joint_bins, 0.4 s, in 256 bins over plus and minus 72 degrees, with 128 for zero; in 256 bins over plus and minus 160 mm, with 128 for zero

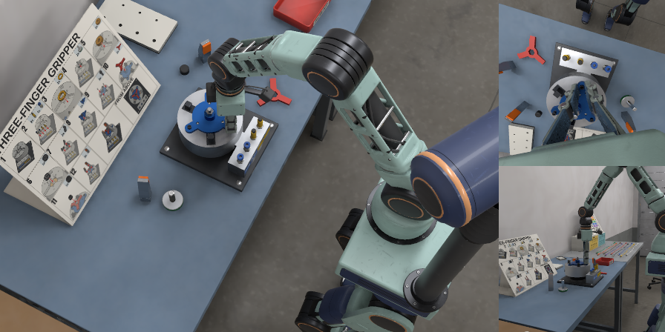R joints -2 28 -11 115 9 38 135, 465 -53 128, 0 0 -100, -51 86 0, 16. Torso joints 409. Base. Camera 49 682 1849, 17 -35 -92, -89 -47 1

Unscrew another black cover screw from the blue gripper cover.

128 128 128 128 128 128 128 0 128 128 128 128
